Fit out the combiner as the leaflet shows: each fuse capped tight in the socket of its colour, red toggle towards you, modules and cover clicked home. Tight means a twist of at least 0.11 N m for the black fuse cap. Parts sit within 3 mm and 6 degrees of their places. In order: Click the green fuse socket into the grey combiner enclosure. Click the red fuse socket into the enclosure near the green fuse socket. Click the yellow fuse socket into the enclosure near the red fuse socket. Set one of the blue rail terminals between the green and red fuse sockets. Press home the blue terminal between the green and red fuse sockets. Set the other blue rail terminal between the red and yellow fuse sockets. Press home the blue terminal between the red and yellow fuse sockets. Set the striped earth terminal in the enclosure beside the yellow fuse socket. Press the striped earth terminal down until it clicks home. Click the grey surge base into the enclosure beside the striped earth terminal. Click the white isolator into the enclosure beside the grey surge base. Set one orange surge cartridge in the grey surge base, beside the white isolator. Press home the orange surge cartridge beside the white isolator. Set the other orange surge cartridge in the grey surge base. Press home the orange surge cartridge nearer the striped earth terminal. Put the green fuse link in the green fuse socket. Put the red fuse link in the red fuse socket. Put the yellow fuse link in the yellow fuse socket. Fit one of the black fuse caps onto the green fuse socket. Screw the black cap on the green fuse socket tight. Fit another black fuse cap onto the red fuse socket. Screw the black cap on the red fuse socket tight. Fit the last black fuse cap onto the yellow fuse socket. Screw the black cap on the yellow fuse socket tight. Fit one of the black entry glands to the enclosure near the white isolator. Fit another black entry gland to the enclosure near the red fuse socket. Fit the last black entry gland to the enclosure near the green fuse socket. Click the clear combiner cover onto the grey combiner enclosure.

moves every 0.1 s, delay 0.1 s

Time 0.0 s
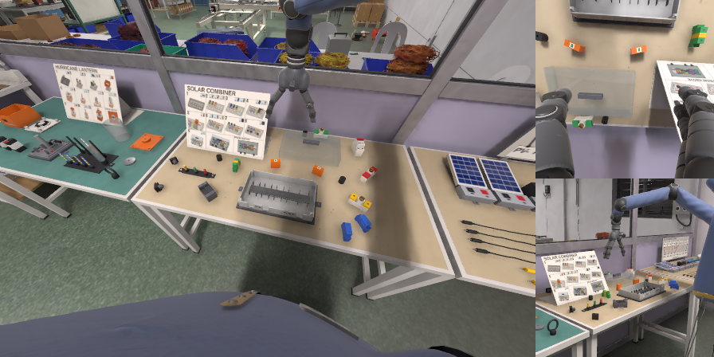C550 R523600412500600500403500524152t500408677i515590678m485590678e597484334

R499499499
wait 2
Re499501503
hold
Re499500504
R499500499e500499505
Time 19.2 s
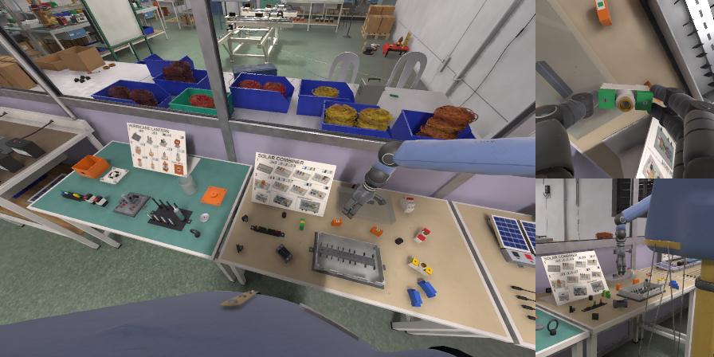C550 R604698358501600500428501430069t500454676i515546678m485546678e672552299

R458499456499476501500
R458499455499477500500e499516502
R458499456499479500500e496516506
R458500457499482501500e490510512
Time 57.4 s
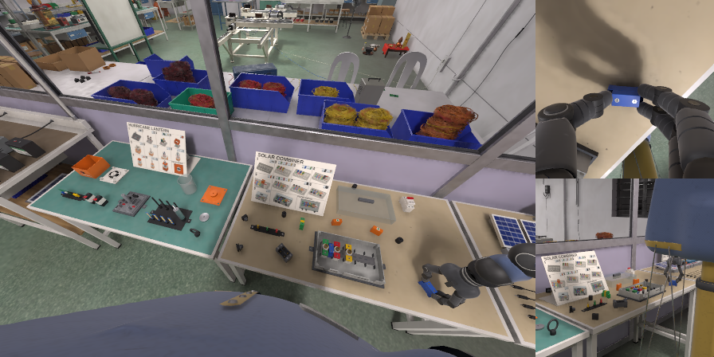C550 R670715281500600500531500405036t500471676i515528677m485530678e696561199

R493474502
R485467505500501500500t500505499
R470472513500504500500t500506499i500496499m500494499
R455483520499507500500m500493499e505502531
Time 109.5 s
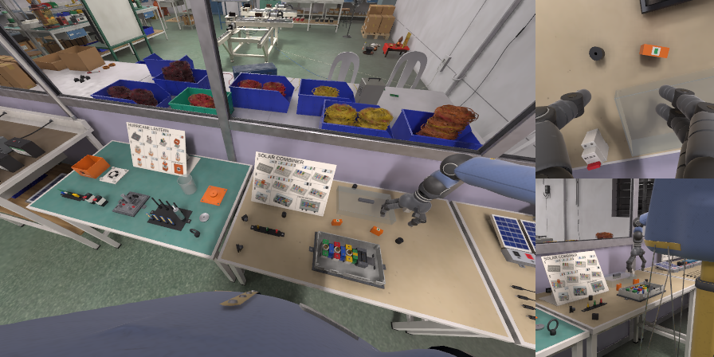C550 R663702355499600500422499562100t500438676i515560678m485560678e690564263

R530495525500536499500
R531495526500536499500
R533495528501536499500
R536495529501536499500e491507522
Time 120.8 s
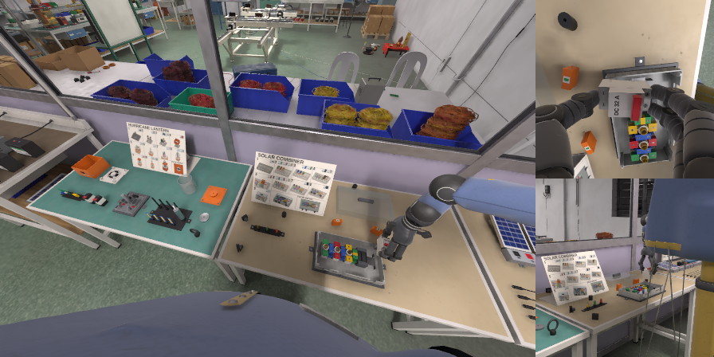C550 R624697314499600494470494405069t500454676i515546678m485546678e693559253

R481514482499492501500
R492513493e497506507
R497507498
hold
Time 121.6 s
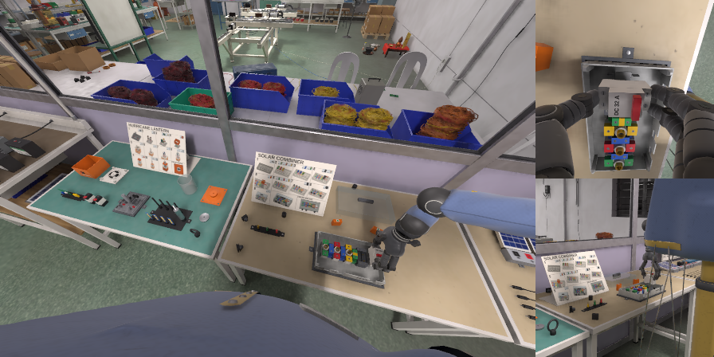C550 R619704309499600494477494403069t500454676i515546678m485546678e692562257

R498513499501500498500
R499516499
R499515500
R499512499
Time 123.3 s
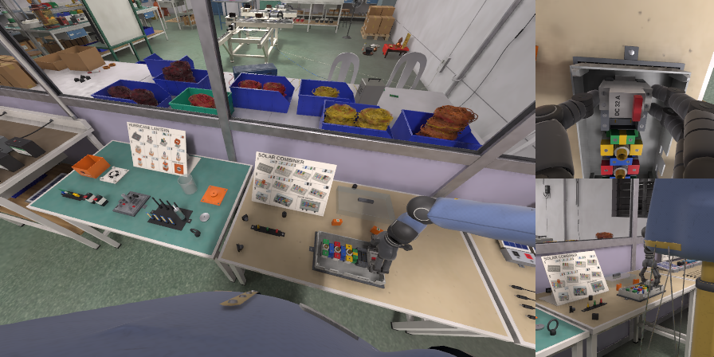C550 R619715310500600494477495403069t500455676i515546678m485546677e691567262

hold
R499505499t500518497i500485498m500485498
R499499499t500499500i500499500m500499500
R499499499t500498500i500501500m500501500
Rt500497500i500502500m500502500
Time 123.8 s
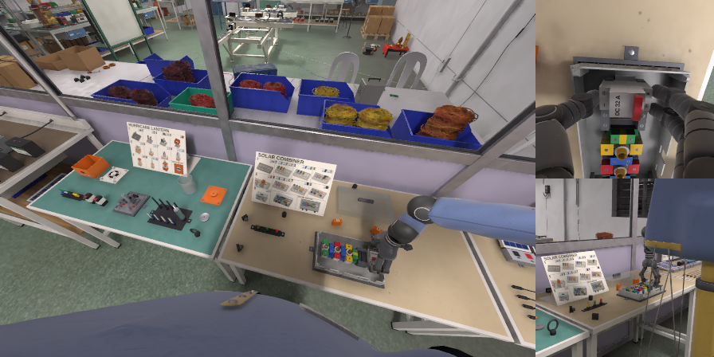C550 R619714309500600494477494403073t500453676i515548678m485549678e691567261

Rt500497500i500503500m500503500
R498498499t500493500i500506500m500506500
R498498499
Rt500495501i500503500m500502501
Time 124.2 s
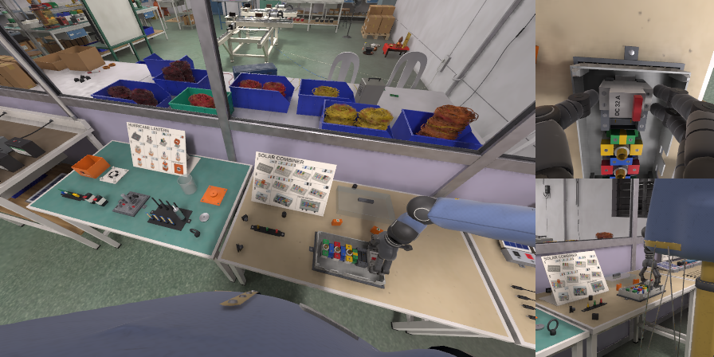C550 R619714309501600494477495403084t500447676i515553678m485553678e690567261

hold
R498500500i500499500m500499500
hold
R499499499
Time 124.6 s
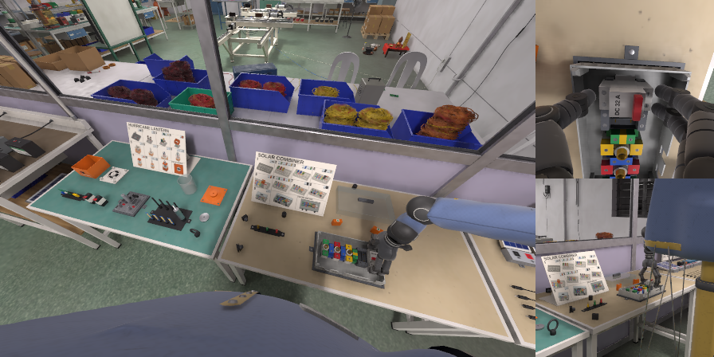C550 R618715309501600494477495403086t500445677i515554678m485553678e690567261

hold
hold
R499491500
R499482500
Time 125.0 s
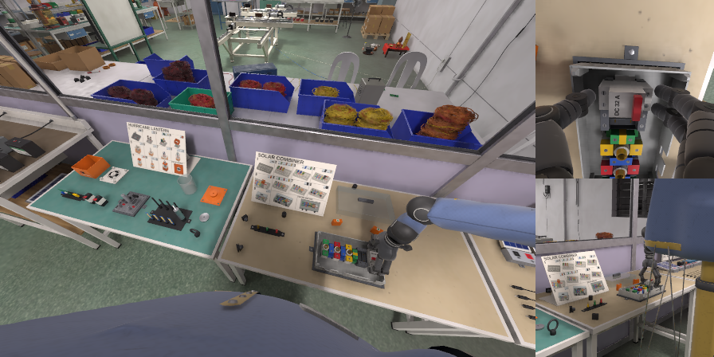C550 R619713309501600495477495403086t500445677i515554678m485553678e690567260

R499467500
R500456503500499500500t500504500i500496500m500495500e504479489
R508456516500494500500t500505500i500495500
R516465530500487500500t500505500i500495500m500495500
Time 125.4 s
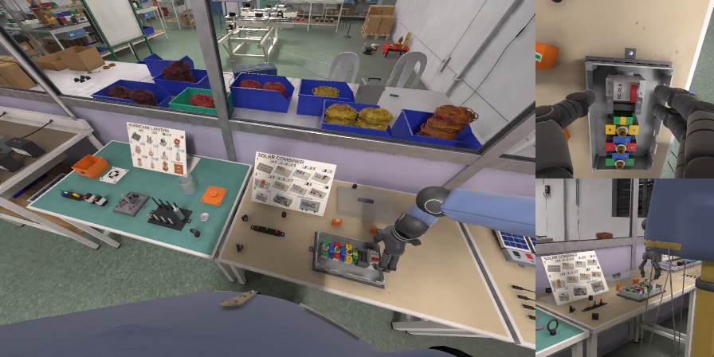C550 R620697313501600495481496402081t500448677i515551678m485550678e692558257

R521485537500476500500t500505500i500495500m500495500
R522504538501467500500t500501500i500499500m500499500e497496513
R521514536502463501500t500508499i500494500m500494500e496499513
R520515533503463501500t500502500i500497500m500498500e496501511
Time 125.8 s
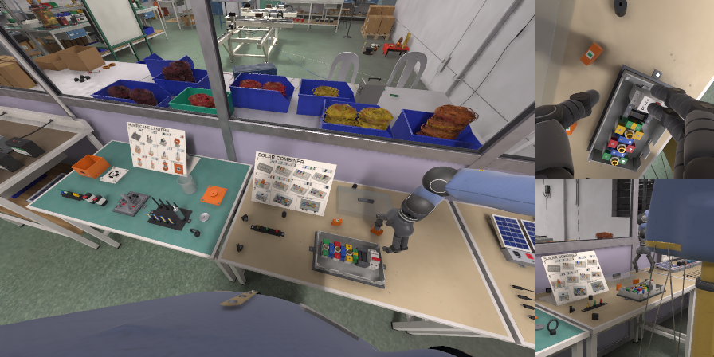C550 R630697329501600497526496403073t500452677i515547678m485547678e691556262

R518514531503467501500t500508499i500493499m500493499
R517513528502472501500t500499500i500500501m500501500
R513508522502481500500i500501500m500501500
R508505514501490500500
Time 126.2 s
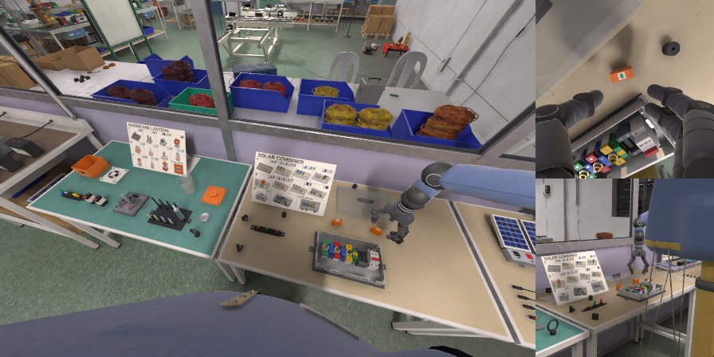C550 R637702341500600499563499422066t500455676i515544678m485544678e689556267

R503502506501496500500
hold
R499498499
hold
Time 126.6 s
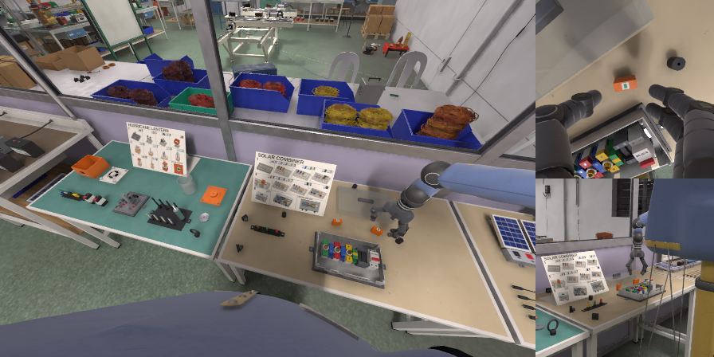C550 R639703343500600500566500425068t500454676i515545678m485544678e688557268

R499500500
R499505499
R499511499t500504500i500496500m500496500
R499519499t500505500i500495500m500495500
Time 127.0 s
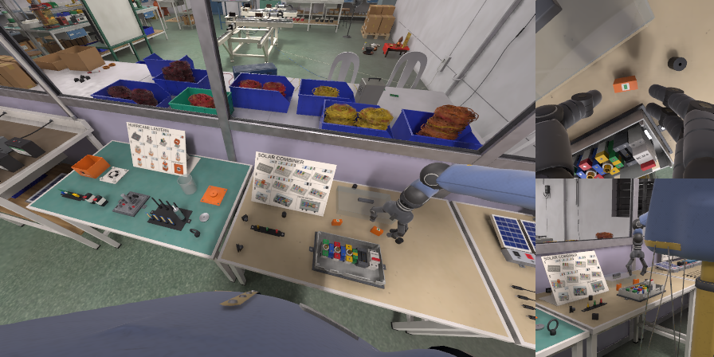C550 R639706343500600500566500425068t500454676i515544678m485544678e688558269

R499524498501499500500i500495500e499522499
R499521498t500501500i500499500m500499500e499522498
R499514498t500505500i500496500m500496500e499515499
R498506500t500502500i500498500m500499500
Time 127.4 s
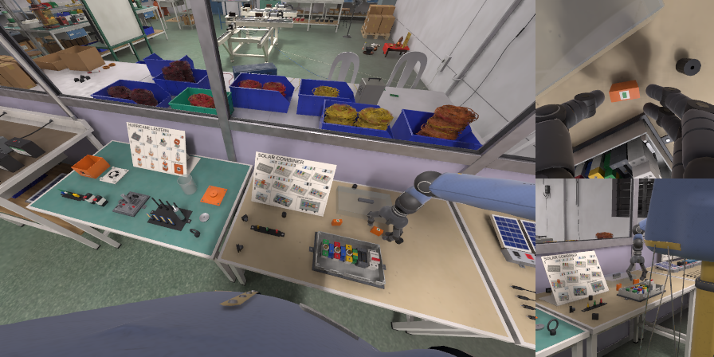C550 R639716343500600500566500425059t500459676i515540678m485540678e687566269

Rt500506499i500495499m500495499
Rt500499500i500501500m500500501
R499498499t500503500i500496500m500497500
Rt500510501i500489501m500489501
hold
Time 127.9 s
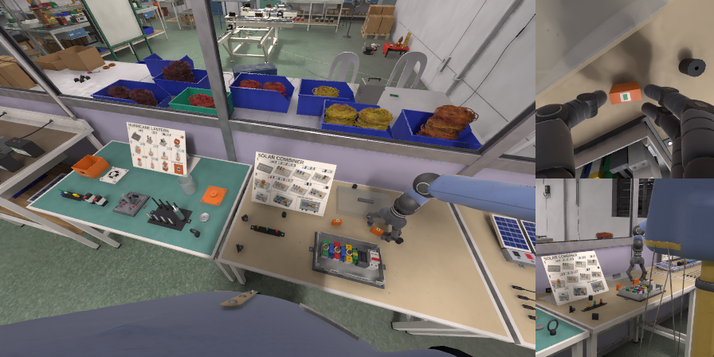C550 R639716343500600500566500425052t500463676i515537678m485537678e688566269

Rt500502500i500498500m500497500
Rt500505498i500496498m500497498
Rt500509497i500493497m500495498
Rt500510497i500492498m500494498
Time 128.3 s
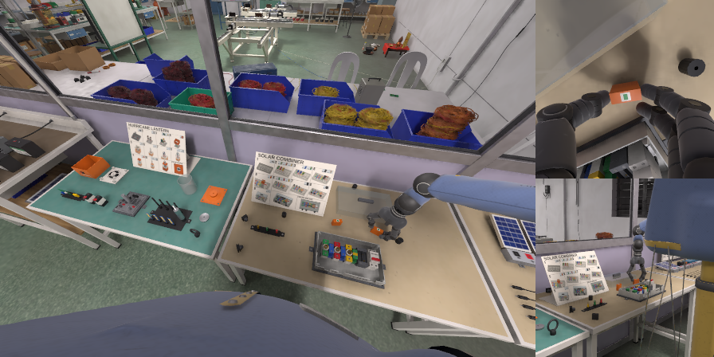C550 R639716343500600501566500425039t500469676i515531678m485529677e688566269

Rt500511497i500489498m500494499
Ri500488497m500495499
Ri500487497
Ri500486497
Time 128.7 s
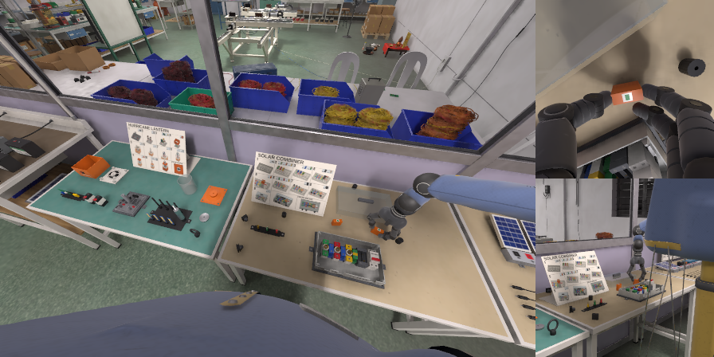C550 R639716343500600501566500425033t500472676i515532678m485522676e688566269

hold
hold
R499492499
R498485499
R494475495500503500500
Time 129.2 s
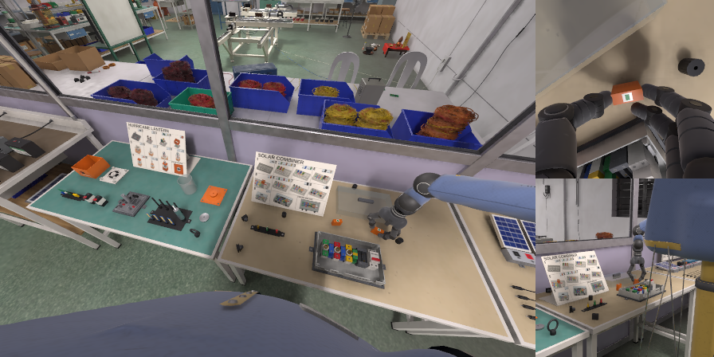C550 R639714343500600501566501425032t500472676i515532678m485521676e688565268

R489468489499508499500
R483468482499519499500
R477473476499529500500e504492489
R476476475499533501500
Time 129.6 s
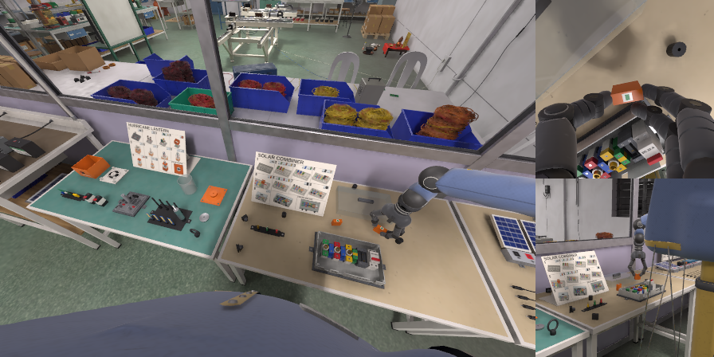C550 R633702337501600500549500413032t500472676i515532678m485521676e690560262

R478478478498534500500
R479480478498534500500
R479480478498534501500
R477479476499534501500e504496488
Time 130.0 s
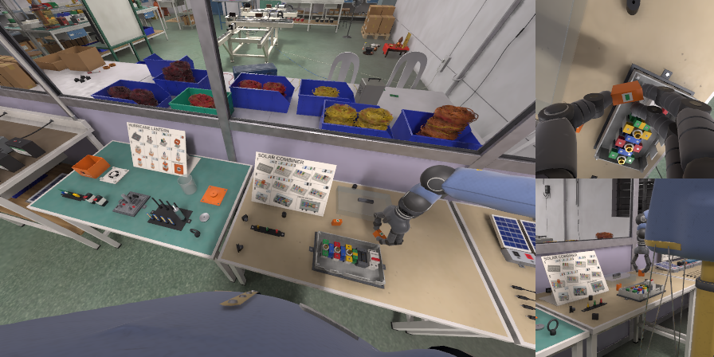C550 R624693327500600499499499400032t500472676i515532678m485521676e692560257

R475481474499532501500e502496491
R473495471498526501500e502503494
R474512472499519501500
R483527482499510500500
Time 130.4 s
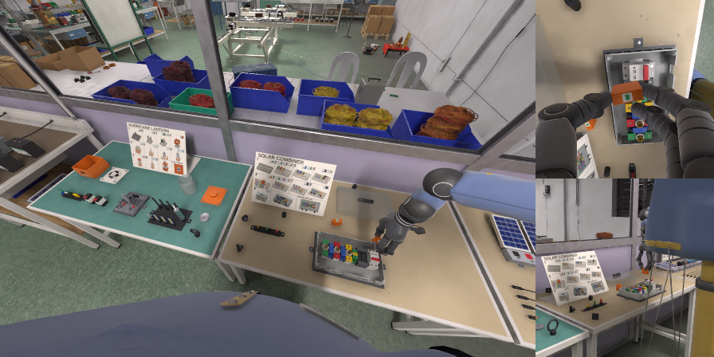C550 R614689316498600498457498410032t500472676i515532678m485521676e693561256

R493534492
R498529498
R499517499
R498506499
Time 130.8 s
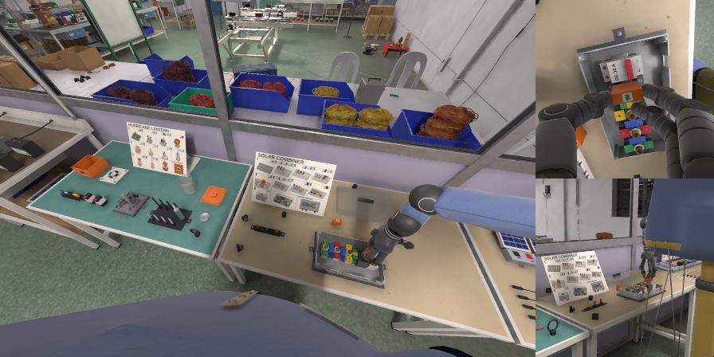C550 R611702312498600497452497412032t500472676i515532678m485521676e691567259

Rt500509498i500485496m500499500
hold
hold
hold
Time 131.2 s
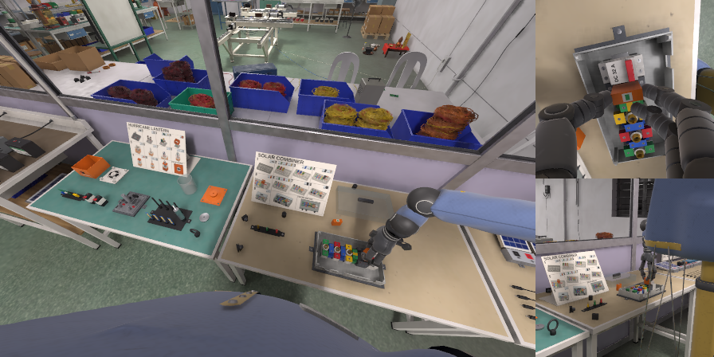C550 R610703312498600498452497412032t500472676i515532678m485520676e691568259

hold
hold
R500498500
hold
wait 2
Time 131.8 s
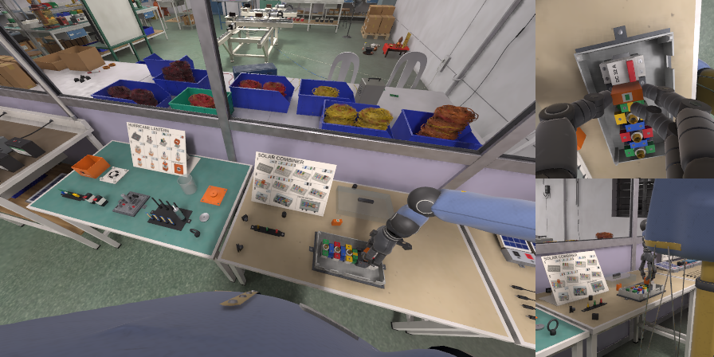C550 R611703312498600498452497412032t500472676i515532678m485520676e691568259

R498503499
R498507499e500503500
R499509499e500503500
R499507499e500503499
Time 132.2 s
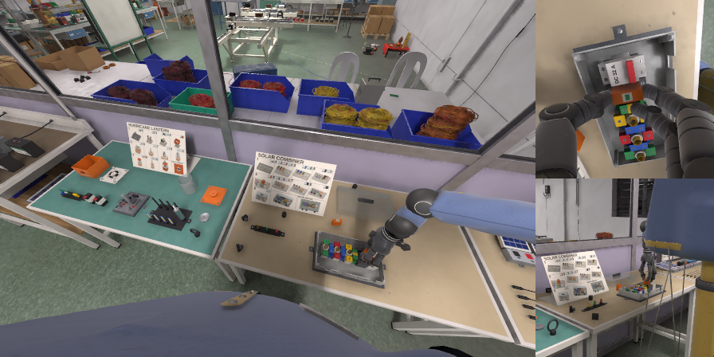C550 R611706312498600498452497412032t500472676i515532678m485520676e691568260

R499504499501500500500e501502496
hold
hold
hold
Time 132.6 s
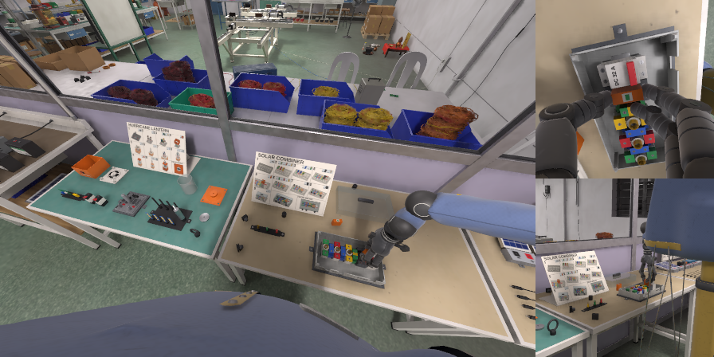C550 R611707312498600498452497412033t500472676i515533678m485520676e691569260

Rt500504499i500492498
R499499500t500499500i500499500
Rt500498500i500501500m500502500
Rt500497500i500502500m500503500
Rt500496500i500503500m500505500
Rt500493500i500506500m500512501
Rm500512502
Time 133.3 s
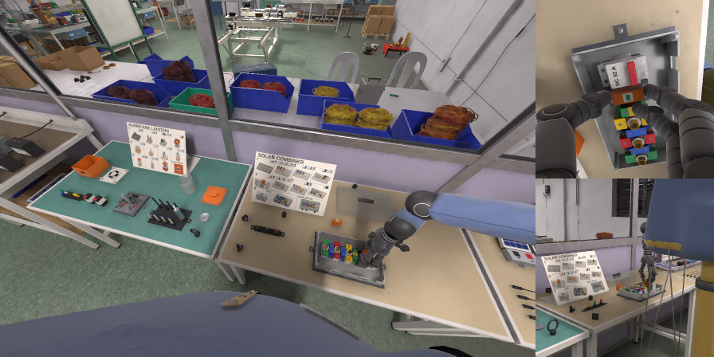C550 R611707312498600498452497412042t500467676i515537679m485525676e691569259

Ri500502500m500510502
R498497499t500498500i500498499m500506501
R499492499i500497500
R499487499
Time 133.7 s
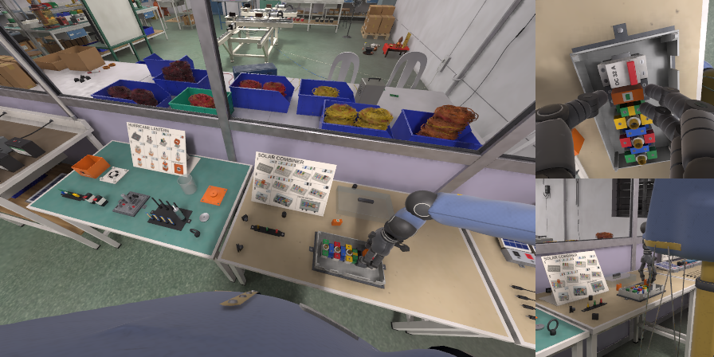C550 R611706312498600499452498412051t500463676i515538678m485535678e691568259

R498484497500499500500
R498484493500497499500
R496489485500490499500m500501501
R494496478501483498500
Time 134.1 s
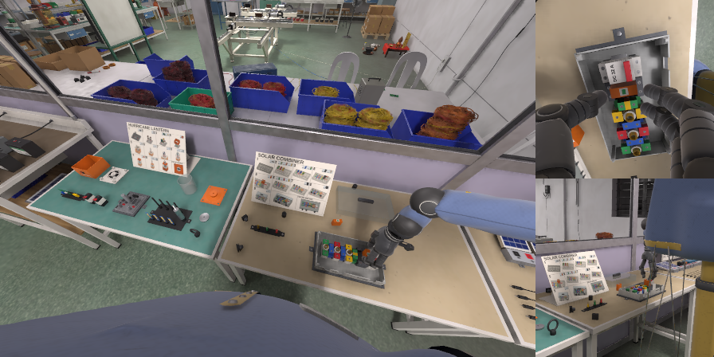C550 R610700309498600499459498409051t500463676i515537678m485536678e692566256

R494500478501483498500
R496502482500488499500e502501492
R497505489500494500500e501501494
R498507496
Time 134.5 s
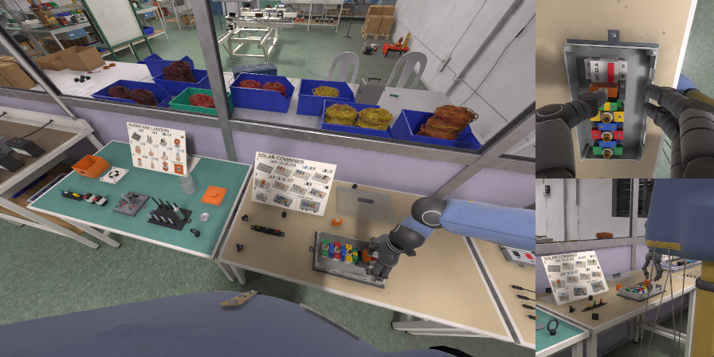C550 R609702302500600500477500403052t500463676i515537678m485537678e692567254

R499508498
R499509499t500499501
R499511498
R500512497t500501501
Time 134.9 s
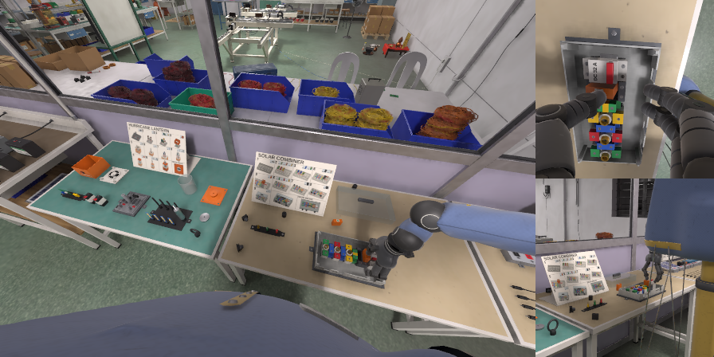C550 R609704302501600502477502403053t500461676i515537678m485537678e693568254

R500512497
hold
Rt500497503
hold
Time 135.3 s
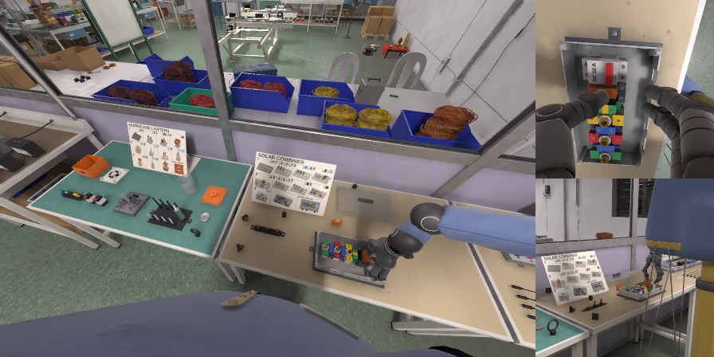C550 R609705302501600503477503403049t500465675i515537678m485537679e693569253

R499507497t500496503
R499502498t500495503
R499495500t500491503i500503500m500503500
R498481506497501500500t500485502i500508500m500508500
R495470513498504500500t500489500e498484511
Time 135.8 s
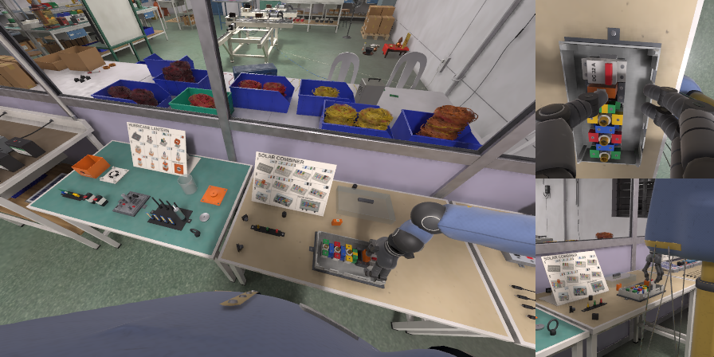C550 R609703302500600501476501403057t500459678i515538678m485538678e693567254

R489479528498516500500t500496498
R485495541499527500500t500501498
R485504543499533500500t500502499
R487505539500535500500e486505533
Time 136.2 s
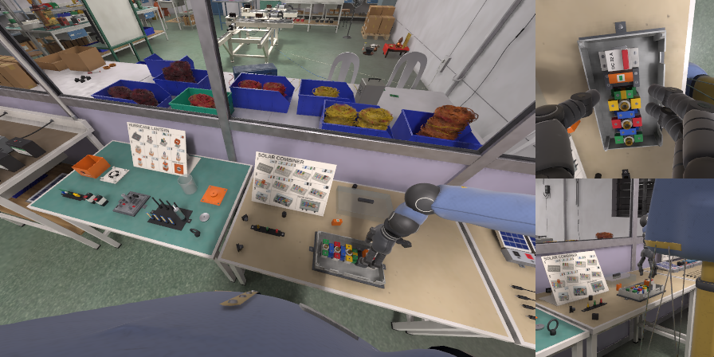C550 R604697316500600500449500414069t500452677i515544678m485544678e688566269

R489504536501535499500t500501500e488503529
R489503534501535500500
R489504533501534500500
R488504534500534500500
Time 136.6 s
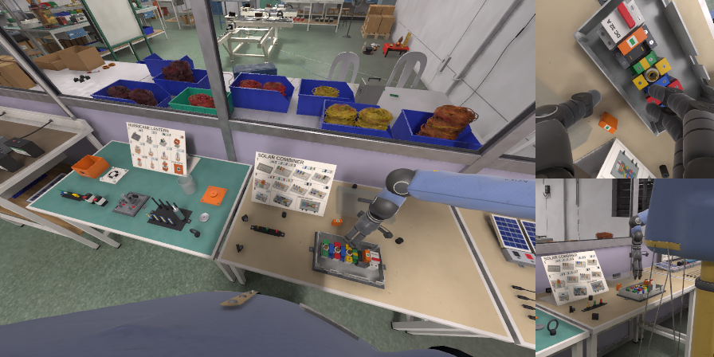C550 R600699332500600500412500452069t500453677i515544678m485544678e682568281

R488505536500535500500e485507526
R488505537501534499500
R488504536501529499500
R489503532501523500500
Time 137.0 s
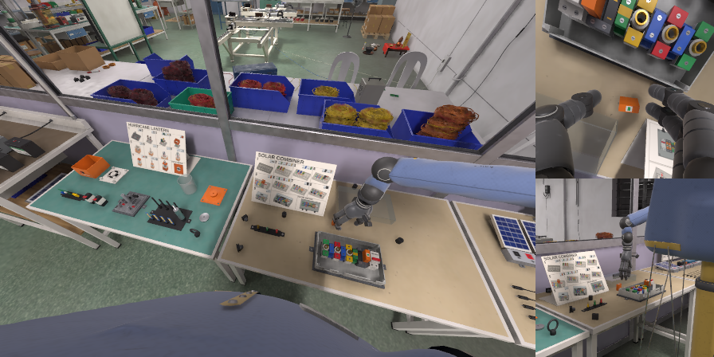C550 R595702348500600499400500502069t500453677i515544678m485544678e674572293

R491502523501515500500
R494501514501509500500
R497500506
hold
